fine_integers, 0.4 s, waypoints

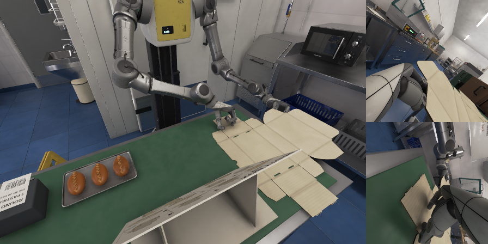R 646 31 876, 58 -1 -82, 3 100 1, 22, tips 15 23 122, 17 77 123, 7 47 80, -11 43 72. L 732 314 883, 68 -69 -26, -71 -70 0, 0, tips 17 -42 133, 25 -52 135, 6 -54 135, -11 -56 131. Base. Camera 1112 -461 1420, -70 36 -62, 47 88 -2
64608,3061,87604,460,25263,-13,2233,1525,2349,12199,1703,7693,12310,669,4711,7999,-1076,4347,7153,73225,31433,88298,20138,-8399,15394,0,1730,-4216,13263,2466,-5249,13509,598,-5376,13501,-1107,-5551,13138,0,0,0

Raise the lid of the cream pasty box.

64514,2851,86787,428,25335,-185,2286,1525,2450,12299,1706,7839,12491,668,4710,7925,-1076,4346,7163,73111,25698,94199,20167,-9041,14770,48,2554,-8048,11183,1974,-3335,12403,504,-4238,12854,-1106,-5609,13138,0,4,-1
